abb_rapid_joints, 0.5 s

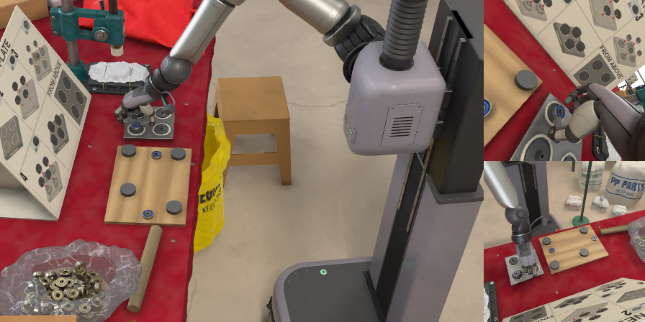R joints 128 22 7 98 58 19 -67, 572 -236 25, 1 -1 -100, 97 -25 1, 19, tips 14 18 91, 14 62 92, 5 36 62, -9 34 55. Torso joints 667. Base. Camera 586 1229 1322, -13 -71 -70, -99 14 4
MoveAbsJ [128.5,21.5,6.7,98.5,57.9,18.7,-67.0], vmax, fine, tool0;
g_MoveTo 18.6;
Set_thumb [14.3,17.7,90.7];
Set_index [14.0,61.5,92.1];
Set_middle [5.2,36.4,62.0];
Set_ring [-8.6,34.0,55.2];
Set_torso [666.8];
Set_base [0.0,0.0,0.0];

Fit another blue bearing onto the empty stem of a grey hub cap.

MoveAbsJ [136.1,18.2,3.9,103.4,59.9,11.4,-73.2], vmax, fine, tool0;
g_MoveTo 18.8;
Set_thumb [14.3,17.8,90.7];
Set_index [13.2,62.3,92.1];
Set_middle [5.3,36.4,62.1];
Set_ring [-8.6,34.0,55.3];
